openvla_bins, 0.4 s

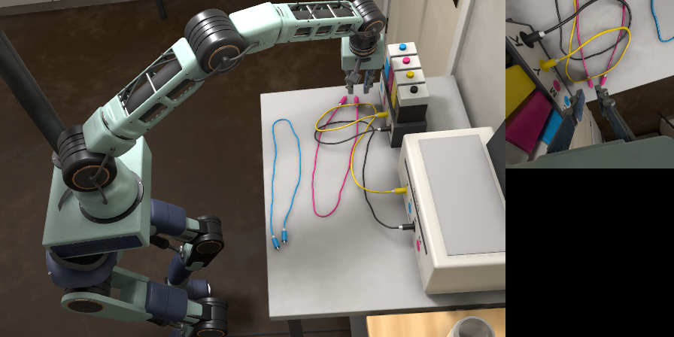R 276 -215 1367, 13 37 92, -99 2 14, 27. Camera 1902, -12 -57 -82

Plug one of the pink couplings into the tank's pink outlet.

132 143 159 128 129 129 38
